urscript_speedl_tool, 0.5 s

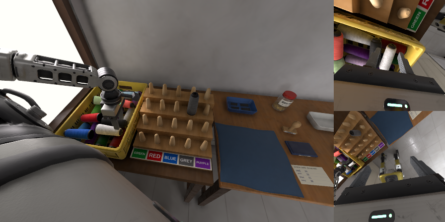R 260 13 176, 0 100 0, 83 0 -56, 110. L -209 451 344, -7 100 -6, -6 -7 -100, 50. Base. Head 34 48. Camera 584, 0 74 67, 100 0 0

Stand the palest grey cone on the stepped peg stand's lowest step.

speedl(in_tool([0.000, 0.000, 0.000, 0.00, 0.00, 0.00]), a=5) # right
rq_move(0) # right
speedl(in_tool([-0.017, 0.007, 0.012, -0.08, -0.06, 0.05]), a=5) # left
rq_move(140) # left
set_base([0.000, 0.000, 0.000])
set_head([0.00, 0.00])
